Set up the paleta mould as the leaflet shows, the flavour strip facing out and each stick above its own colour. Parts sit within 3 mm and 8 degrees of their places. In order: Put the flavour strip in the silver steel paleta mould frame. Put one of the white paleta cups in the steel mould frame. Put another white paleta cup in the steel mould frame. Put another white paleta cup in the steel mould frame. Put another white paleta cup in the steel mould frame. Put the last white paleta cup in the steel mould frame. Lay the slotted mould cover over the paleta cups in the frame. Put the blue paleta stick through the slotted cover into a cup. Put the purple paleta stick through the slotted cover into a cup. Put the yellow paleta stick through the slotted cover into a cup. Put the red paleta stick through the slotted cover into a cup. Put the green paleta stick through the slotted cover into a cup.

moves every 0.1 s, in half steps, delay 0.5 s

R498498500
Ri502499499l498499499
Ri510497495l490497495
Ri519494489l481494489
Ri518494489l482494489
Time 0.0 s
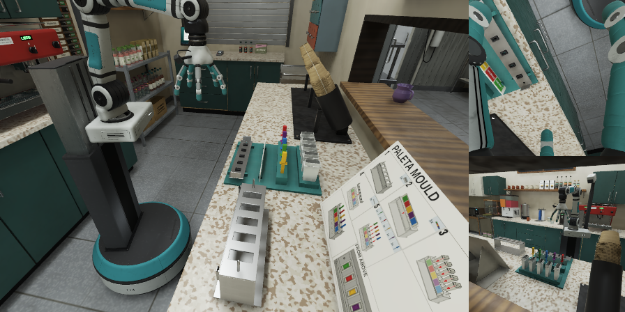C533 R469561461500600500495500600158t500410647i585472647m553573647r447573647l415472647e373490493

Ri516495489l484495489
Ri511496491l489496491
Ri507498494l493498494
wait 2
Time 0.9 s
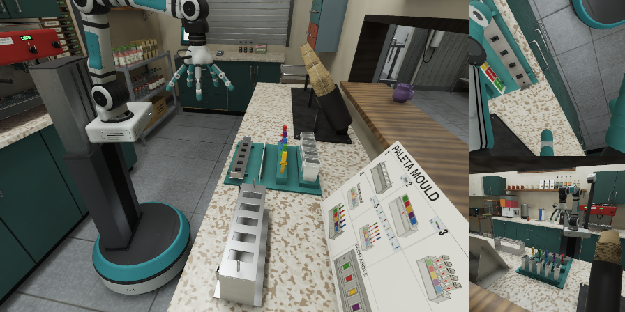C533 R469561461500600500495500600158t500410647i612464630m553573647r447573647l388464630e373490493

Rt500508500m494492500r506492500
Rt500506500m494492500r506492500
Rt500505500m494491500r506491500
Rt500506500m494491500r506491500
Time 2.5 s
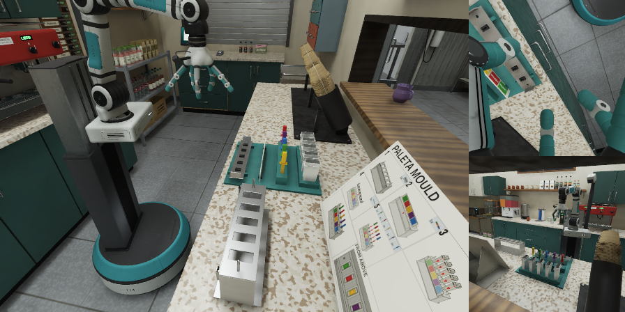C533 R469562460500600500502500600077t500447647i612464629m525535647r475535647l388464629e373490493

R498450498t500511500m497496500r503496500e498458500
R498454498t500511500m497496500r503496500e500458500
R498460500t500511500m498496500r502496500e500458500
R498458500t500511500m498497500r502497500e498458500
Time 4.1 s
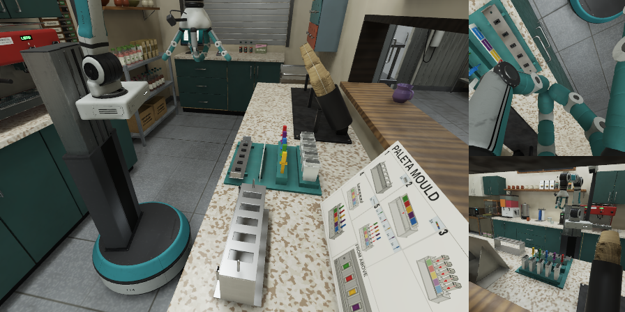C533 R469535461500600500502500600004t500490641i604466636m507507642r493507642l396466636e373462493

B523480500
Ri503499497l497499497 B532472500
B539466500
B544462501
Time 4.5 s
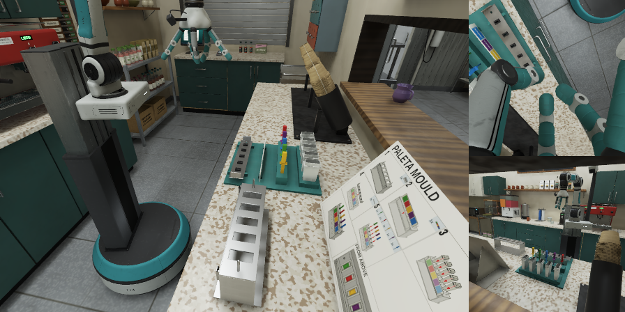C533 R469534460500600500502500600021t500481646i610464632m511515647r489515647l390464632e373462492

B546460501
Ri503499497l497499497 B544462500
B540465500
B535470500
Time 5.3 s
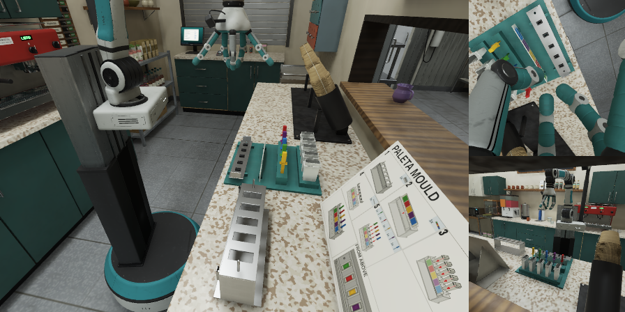C533 R504535433499600500502500600022t500481646i612464630m511515647r489515647l389464630e407462466

hold
hold
hold
R503500496
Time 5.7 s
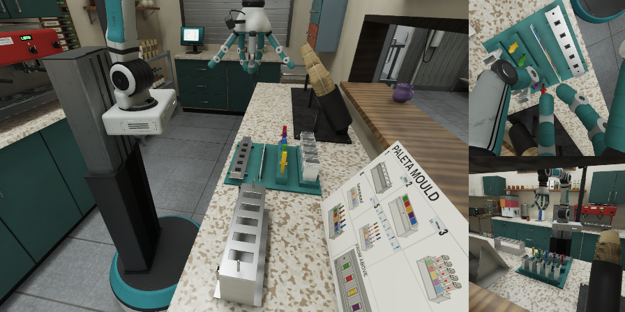C533 R512535426499600500502500600022t500481646i612464630m511515647r489515647l388464630e415462459

hold
hold
hold
R501514504500510500500
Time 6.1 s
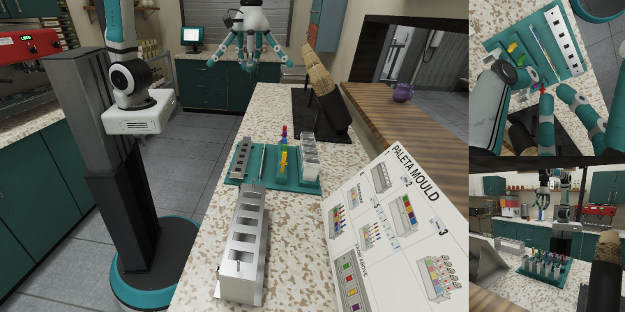C533 R512534427500600500502500600022t500481646i612464630m511515647r489515647l388464630e416462459

R506532511500522500500
R507544516500530500500
R509550518500534500500
R511552520500536500500
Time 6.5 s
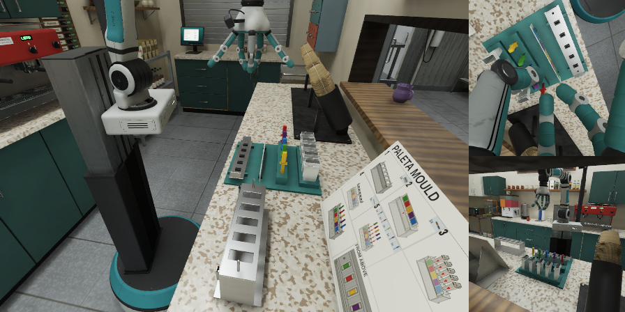C533 R512534427500600500502500600022t500481646i612464630m511515647r489515647l388464630e416462459

R509552518500536498500
R509552518500536498500
R509552520500536500500
R509552520500536500500
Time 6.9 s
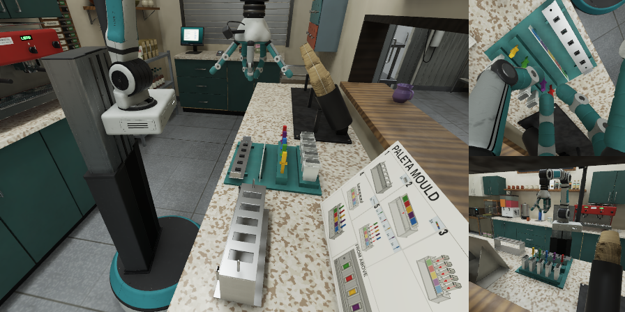C533 R514544430499600500523500597022t500481646i612464630m511515647r489515647l388464630e418462459

R509552518500534498500
R509550518500534498500
R509550518500536500500
R509552518500536500500
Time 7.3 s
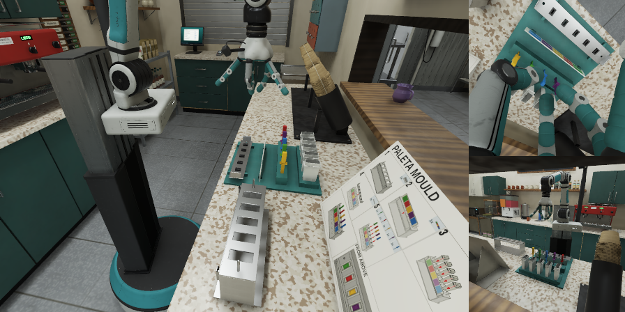C533 R516556435499600500550501587022t500481646i612464630m511515647r489515647l388464630e422463458

R509552518500536498500
R511550518500536498500
R509552520500534500500
R509552520500534500500
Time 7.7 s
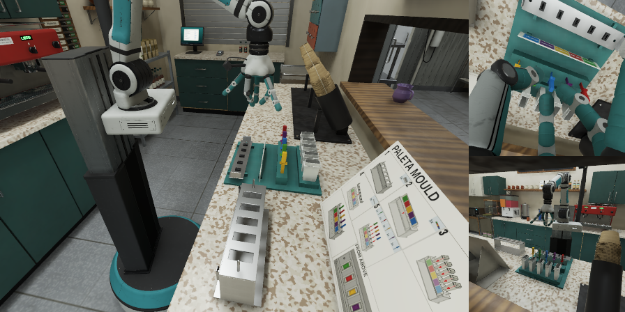C533 R519567439499600500571501570022t500481646i612464630m511515647r489515647l388464630e428464458

R509550518500536498500
R509550518500536498500
R509552518500536498500
R509552518500536498500
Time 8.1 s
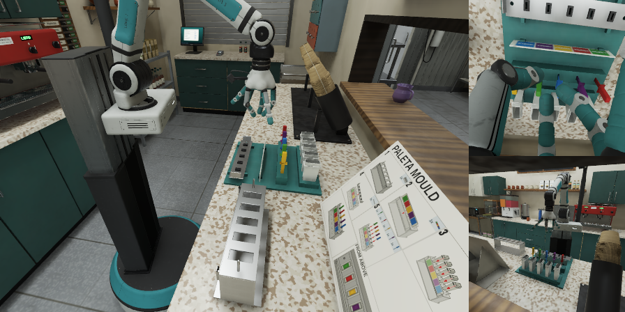C533 R522580443499600499588501548022t500481646i612464630m511515647r489515647l388464630e435467458

R509550518500534500500
R509550518500534500500
R509552518500534498500
R507554516502530498500
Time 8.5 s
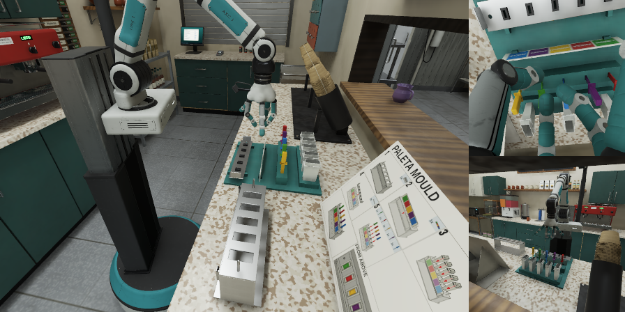C533 R524592448500600499598500522022t500481646i612464630m511515647r489515647l388464630e442470458

R506554513502524498500
R503542507500514498500
R500528502500506500500
R496514499
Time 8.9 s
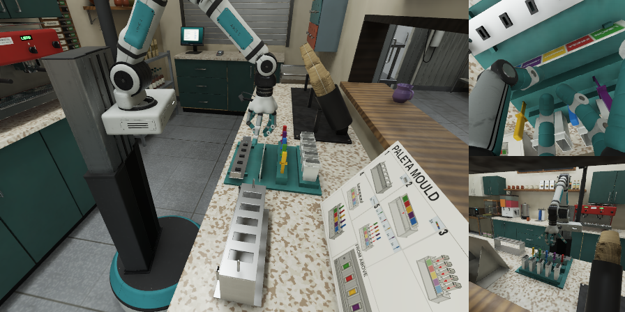C533 R527604452500600499600500495022t500481646i612464630m511515647r489515647l388464630e451474459

hold
hold
hold
R505514493
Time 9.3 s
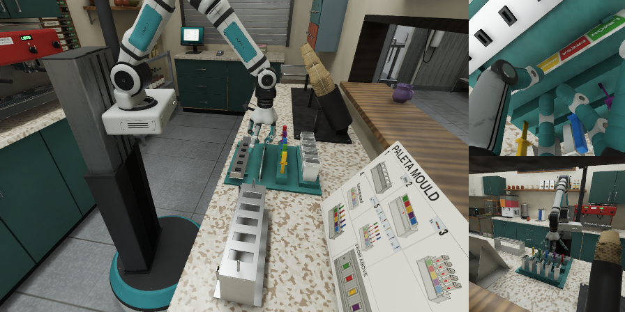C533 R528613454500600500598500482022t500481646i612464630m511515647r489515647l388464630e457478459

R512530488
R510540490
R503542494
R498534498
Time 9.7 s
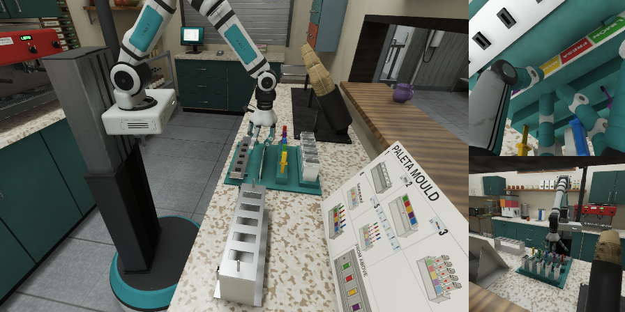C533 R528614454500600500598500482022t500481646i612464630m511515647r489515647l388464630e457478459

R498520500
R496510499
hold
hold
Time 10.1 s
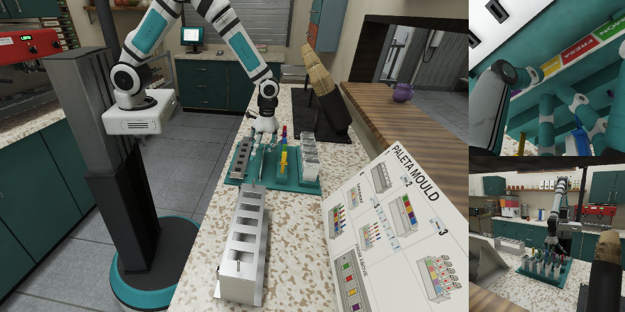C533 R530623452499600500598501482022t500481646i612464630m511515647r489515647l388464630e463483458

Rt500501500i501500499m499499500r501499500l499500499
Rt500505500m497496500r503496500
hold
Rt500505500m497496500r503496500l498499498
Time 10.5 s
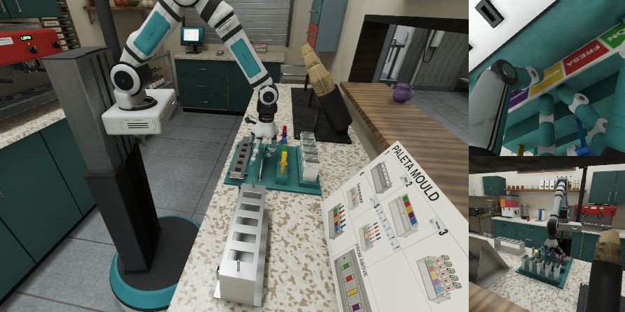C533 R530626452500600500598500482022t500481646i612464630m511515647r489515647l388464630e465485458

Rt500505500i502499498m496496500r504496500
Rt500505500m496496500r504496500
Rt500505500m496495500r504495500
Rt500505500m495494501r505494501
Rt500501500m495494501r505494501
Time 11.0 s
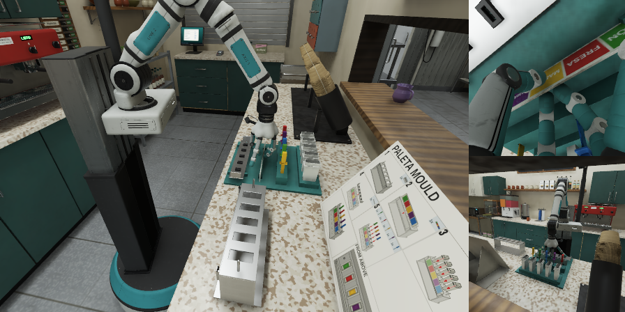C533 R530626452500600500598500482012t500486646i611464631m509511647r491511647l389464631e465485458

Rt500508495i499500500m494493493r506493493l501500501
Rt500516489i497501503m489487486r511487486l504501503
Rt500521484i494502505m487484482r513484482l507502506
Rt500519486i494502505l506502505
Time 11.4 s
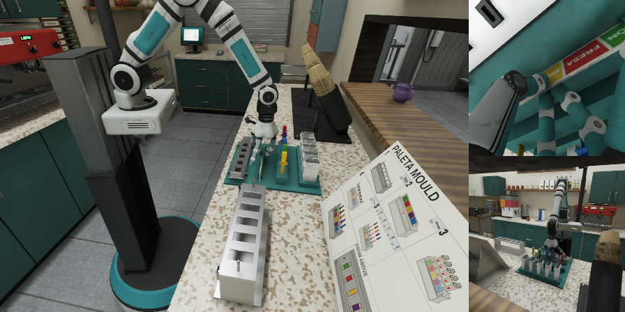C533 R530626452500600500598500482004t500491647i612464630m507508649r493508649l388463630e465485458

R498494500t500518487i494502505m487482485r513482485l506502505
R498476500t500518488i494502505l506502505
R498454498m487482486r513482486l506502504
R495426493
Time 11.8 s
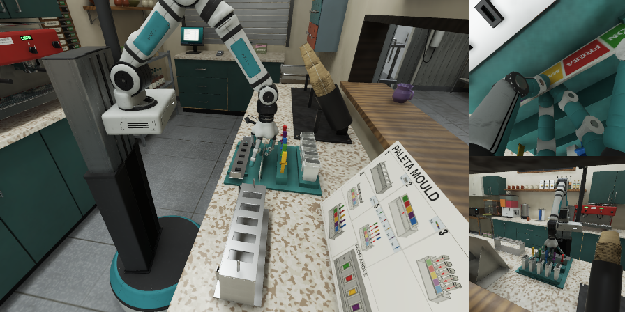C533 R530626452500600500598500482000t500494645i608465634m506507648r494507648l392465633e465485458

R494406487
R491402472l505502503
R486410453l506502504
R480426431
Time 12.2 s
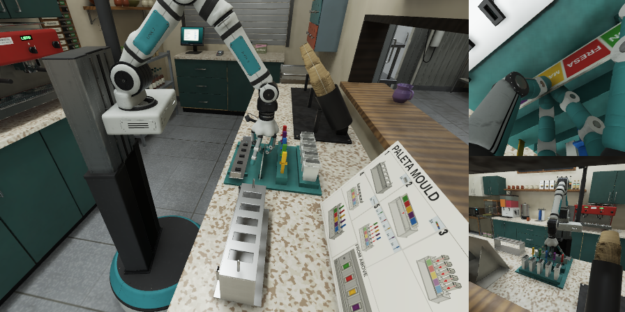C533 R530621452500600500598500482000t500495645i601467639m506508647r494508647l399467639e462482458

R474444416500500502500
R472466408
R471480401l500500499
R469488399500500502500
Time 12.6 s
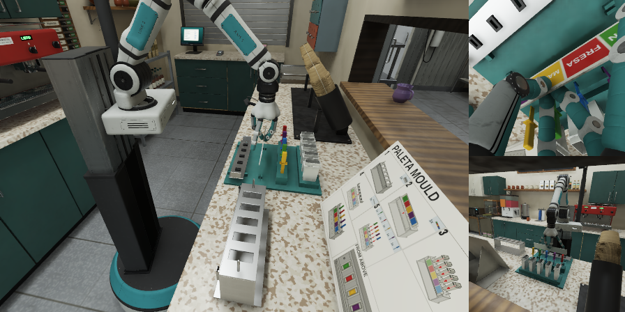C533 R528600446500600500598500482000t500495645i600467640m506508648r494508648l404469642e450473457

R467490399l501500500
R467492401l503501501
R469492401498500502500
R469492399r514484486l503501501
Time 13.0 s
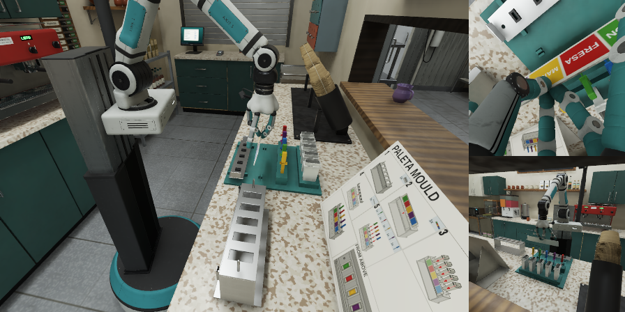C533 R522592427499600500598501482000t500498643i600467640m506505647r494505647l407470644e443471451

R467492399499500504500
R467490401
R469492401t500513491i498501501m487486488r513486488l503501502
R469492401t500506496i495502503m491492493r509491493l506502503
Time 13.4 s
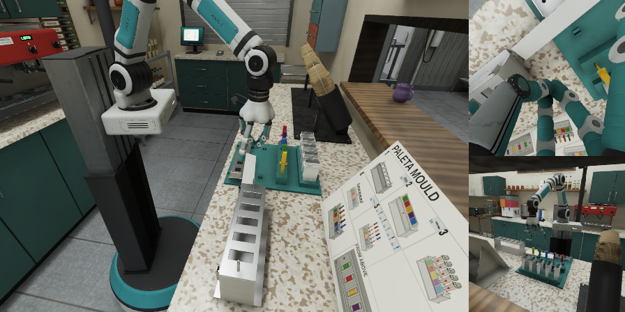C533 R516590404499600500598502483000t500498643i600467640m506505647r494505647l410470644e441471444

R467492401498500502500t500499500i493502504m495497497r505497497l507502503
R469490401t500496501i497501502m497499498r503499498l500501500
R470492405500502502500i501500499l491497496
R473502420i505498497l487496494
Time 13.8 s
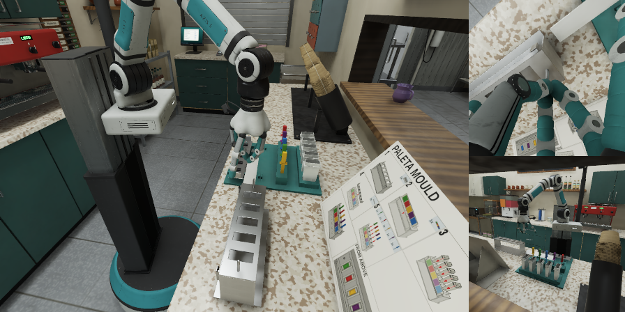C533 R509589382497600501598503483000t500498643i599468641m506505647r494505647l412471645e441474435

R478512439498500502500i505498496r504499498l488496494
R488518465i504499497m496499498l492497495
R494520489t500500501i504499497l495498497
R498512500t500498502i514495489m496499502r504499502l484495488
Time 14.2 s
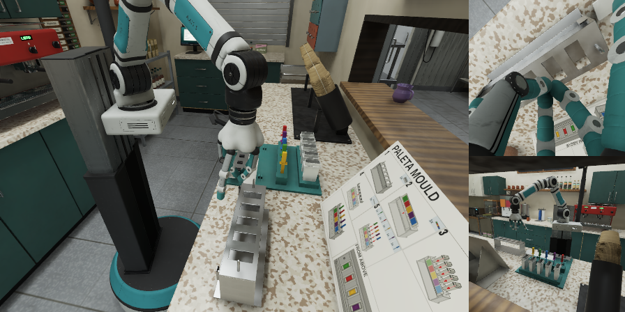C533 R502587360496600501598504482000t500494644i594469643m507506647r493506647l413472646e442478425

Rt500500502m495498502r505498502
Rt500502501
Rt500505497i502500498m492493495r508493495l498499498
Rt500513490i496502503m487485490r513485490l503501503
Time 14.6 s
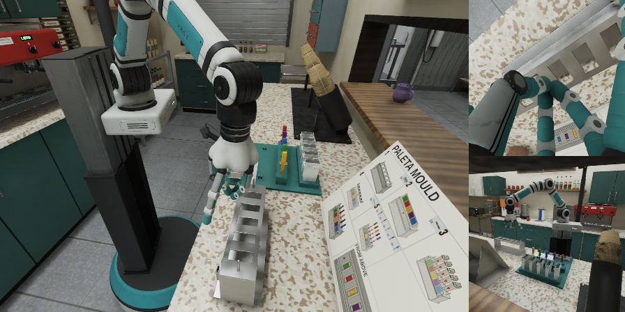C533 R499591350495600500598505482000t500494644i600468640m507506647r493506647l401468640e443482419

Rt500515489i494502505m486484489r514484489l507502506
R497498504t500508495i494502505m490491494r510491494
Rt500501500i494502505m494497498r506497498l506502505
R497496504t500500499i494502504m495498498r505498498l506502505
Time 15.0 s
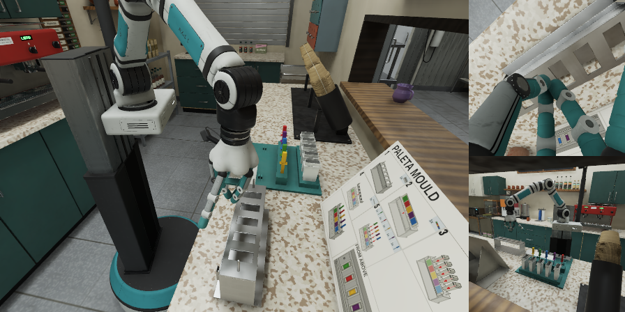C533 R499592351495600500598505482000t500494646i612463630m506506650r494506650l388464630e443482419

Rt500501499i494502504l504501503
Rl500500499
Ri499500501l497499498
R498502512500500498500t500502499i501500499m496501499r504500499
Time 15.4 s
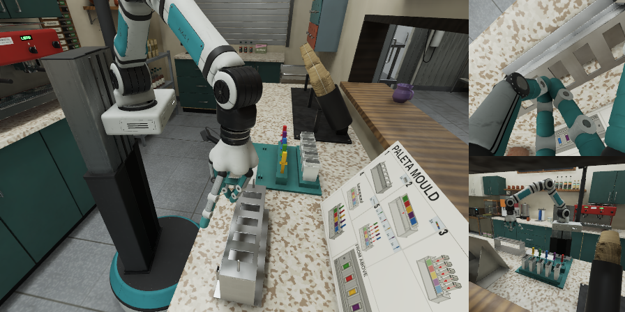C533 R499592351495600500598505482000t500494646i605466636m506504650r494504650l394466636e443482419

R499510528501500494500t500496499i506498496m501506500r499506500l493498495
R503518551502498490500t500489500i511497492m505512499r495512499l495499496
R507526576502498486500t500488500i510497492m507514496r493514496l492497493
R506532590505498485500i508497493m507513498r493514500l494498495
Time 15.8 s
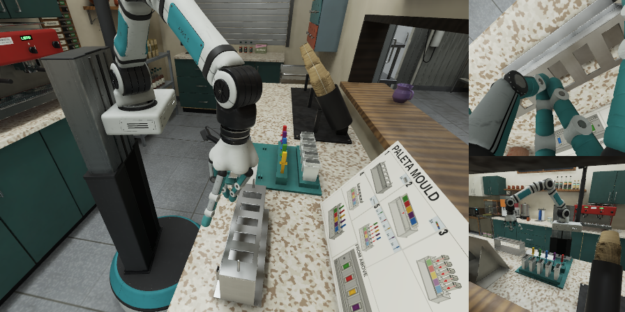C533 R499591351495600500598505482000t500492646i599468639m506502650r494502650l399467639e443482419

R508534595505498485500m505508499r495508499l495498495
R508534593503500482500
R508536593503500482500m500501500r500500499
R506536594505498483500
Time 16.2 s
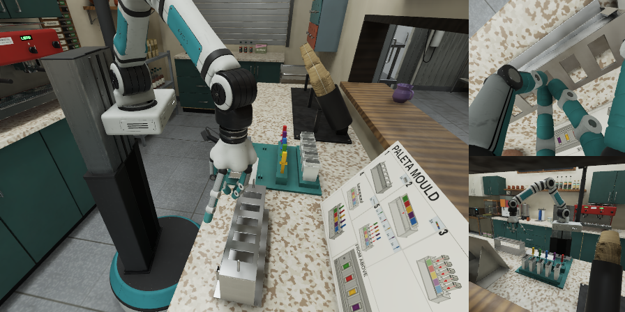C533 R501596362502600501599498483014t500482646i609465633m509510648r491510648l392465634e441478424

R506536594505498483500
R508534593505498483500m499499500
R508534591505498483500t500501501r501499500
R507536578505498485500
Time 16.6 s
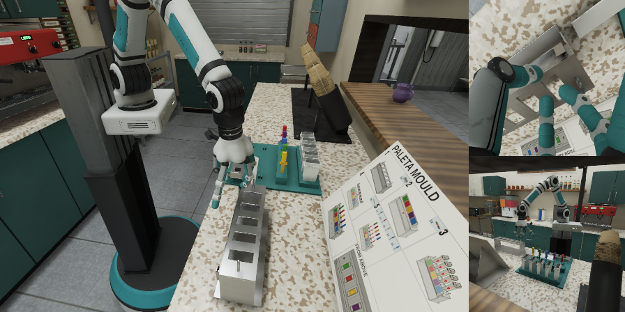C533 R503604382514599504598487484028t500479646i613463629m513518647r487518647l388463629e439474432

R504540560504498489500
R503536539501498492500
R501530518
R497518504
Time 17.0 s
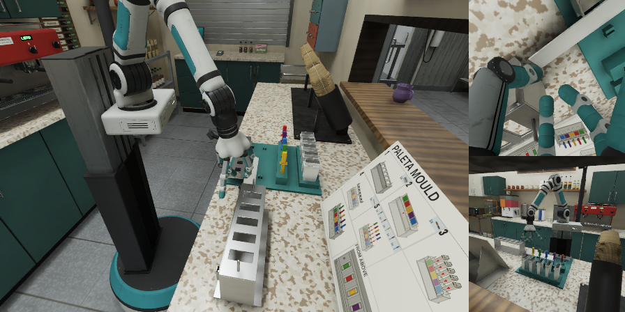C533 R506612403527596507595475484027t500479646i613463629m513517647r487517647l387463629e439472437

hold
hold
hold
hold
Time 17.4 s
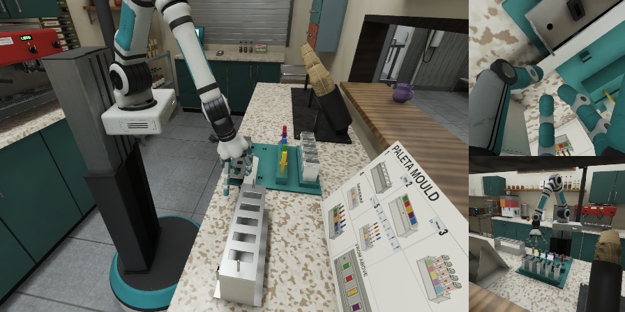C533 R507620413532594508594469485025t500480647i613463629m512517647r488516647l387463629e443474437

hold
R500500500
hold
R500498500
hold
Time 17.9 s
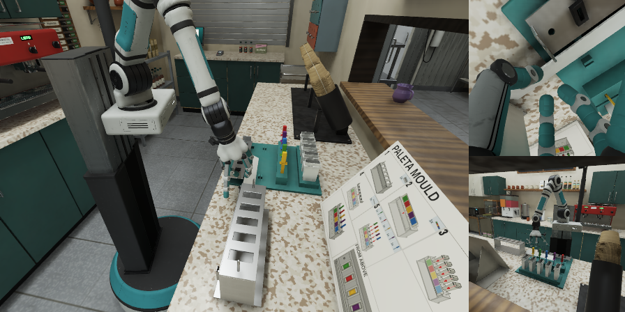C533 R507621412532594508594469485025t500480647i613463629m512517647r488516647l387463629e444475436

hold
R502512500500500498500
R508524501
R510530502502500498500
R510528502
R508524503500498498500
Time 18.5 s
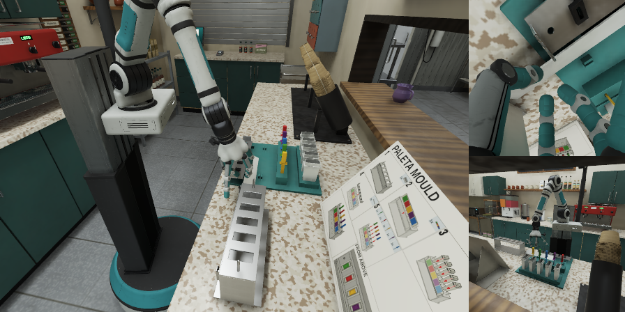C533 R507621412532594508594469485025t500480647i613463629m512517647r488516647l387463629e444475436

R506518503
R504514503500500498500
R502512502
R502506500
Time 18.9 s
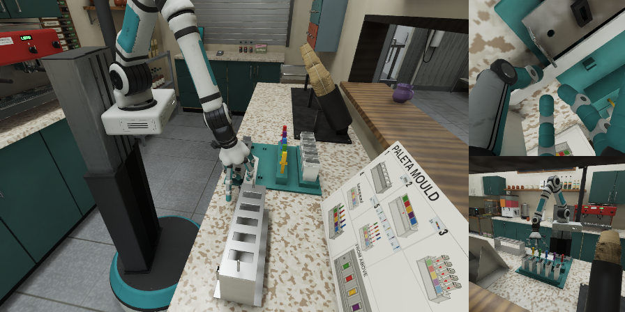C533 R509627413533594509594468485025t500480647i613463629m512517647r488516647l387463629e449479433

R500500500
hold
Rt500503500m499498500r502498500
Rt500506500m497495500r504495500
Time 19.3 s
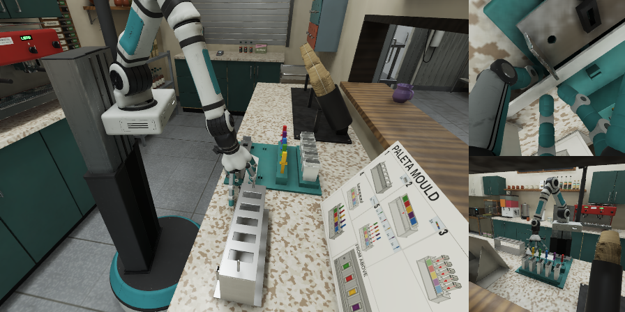C533 R511631413534594510593468485025t500480647i613463629m512517647r488516647l387463629e452481431

Rm497495500
Rt500504499m496495499r504495499
Rt500500499m496495499r501498499
Rt500505497m497497498r503495497
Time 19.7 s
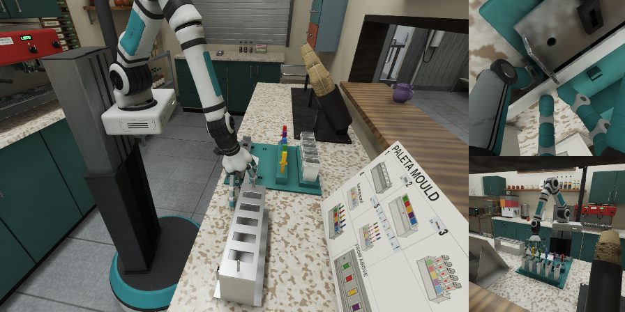C533 R511632413534593510593467485024t500481647i613463629m512516647r488516647l387463629e453482431

Rt500513493i496502504m494492494r507490493l504501504
Rt500521488i494502505m491488490r511484489l506502505
Rt500521487i494502505m490486489r511483488l506502505
Ri494502505l506502505
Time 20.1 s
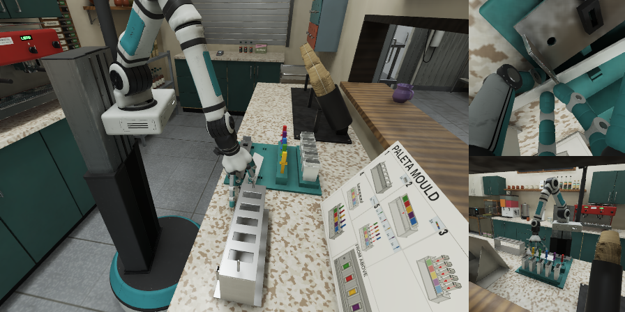C533 R511632413534593510593467485015t500484647i613463629m508511647r491513648l387463629e452482431

Ri494502505l506502505
Ri494502505l506502505
Ri494502504l506502504
Ri494502504l506502504
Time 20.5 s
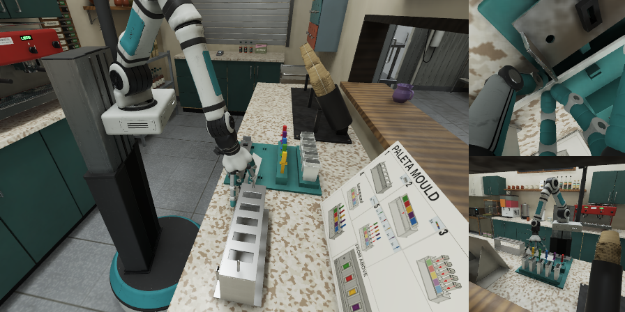C533 R512631413535593510593466485008t500490644i608465634m507511646r494512646l393465634e452481432

R496502501
R496496501i495502503l506503504
R498494502
R498492502
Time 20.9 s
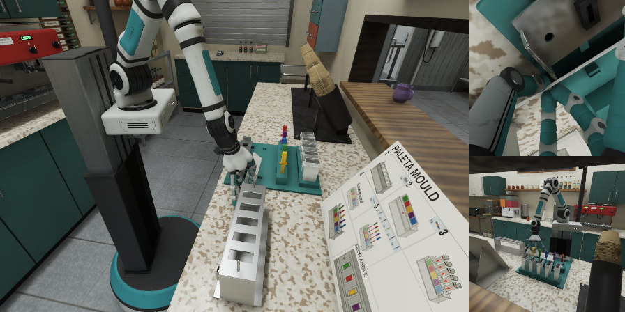C533 R512631413535593510593466485007t500491644i601467639m507511646r495512646l398467638e452481432

R502492502t500512492i497501502l503501501
R504490501t500511492i497501501
R504488499l503501501
R504488499r509487490l504501502
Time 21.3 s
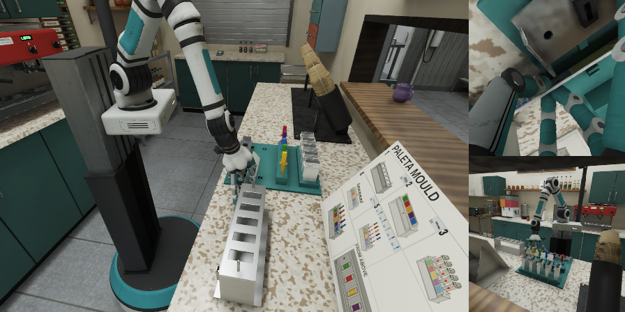C533 R512630413535593510593467485003t500494642i595469643m506510645r495510645l404469642e451480432

R504488501t500510493i498501501
R506488499
R506490499
R506490499
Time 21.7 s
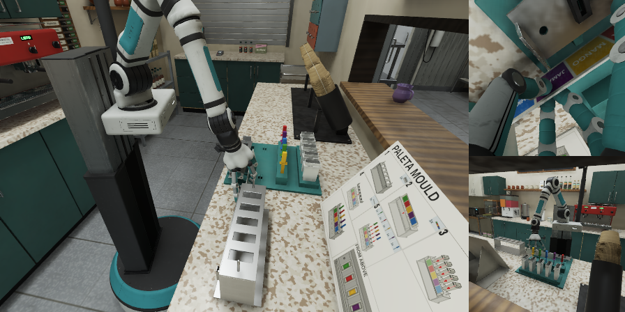C533 R513628413534593510593467485001t500496641i591471644m506509645r494509645l408470643e451480433

R504486499
R502484498
R500484500
R498482500t500509494m489488489r509486489
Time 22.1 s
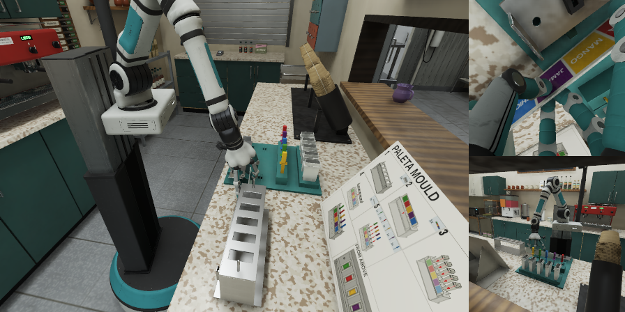C533 R514626413534593510593467485001t500496641i590471645m506509645r495509645l411471645e450479434

R498482500
R498484500
R496490501
hold
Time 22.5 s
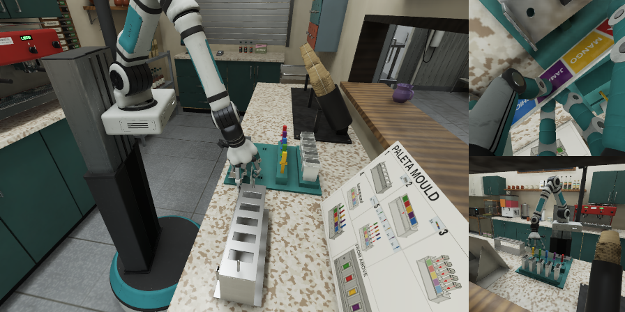C533 R515623413534593510593467485001t500496641i589471645m506509645r495509645l411471645e449478435

R498498500
hold
R498494500
R498476500
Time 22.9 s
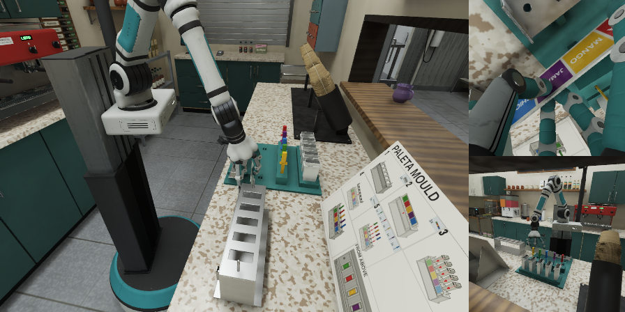C533 R515620413534593510593467485001t500496641i589471645m506509645r495509645l411471645e447476436

R498452500t500508495r510487489
R496422497
R496404489
R488414461502502502500
R482438430503502505500
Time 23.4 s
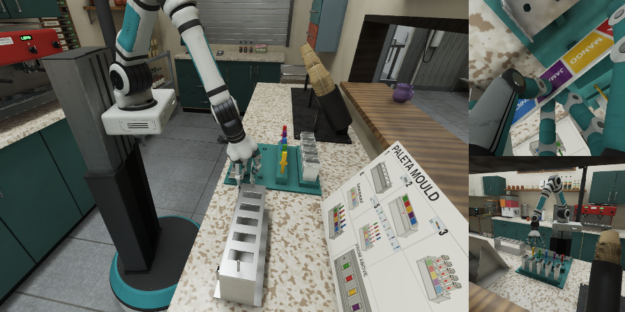C533 R515618413534593510593467485001t500496641i589471645m506509645r495509645l411471645e445475437

R476464406503502507500
R473480398503504507500
R474488396503504507500
R474488396503502507500
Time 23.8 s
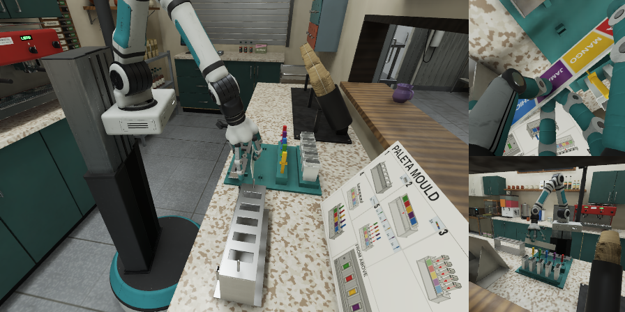C533 R514600409534594510593468485001t500495641i589471645m506509645r495509645l411471645e434469443

R474488396503504507500
R472488396503504507500m488488489r511486489
R471488398503504507500
R473488398501504506500
